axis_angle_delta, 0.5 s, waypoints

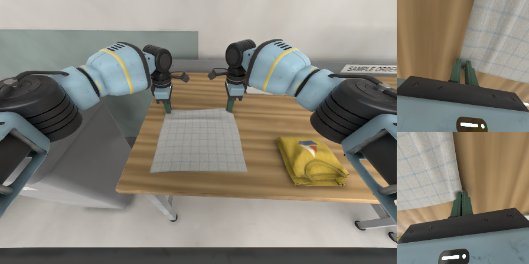R 675 -132 26, -2 -1 -100, 100 1 -2, 1. L 679 128 13, 1 -1 -100, -100 -1 -1, 11. Base. Head 0 50. Camera 221 0 402, 64 0 -76, 0 -100 0

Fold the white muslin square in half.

right position: 0.0 0.0 0.0; gripper: 0.0
left position: -0.5 0.0 -0.4; gripper: 0.6
base: 0.0 0.0 0.0
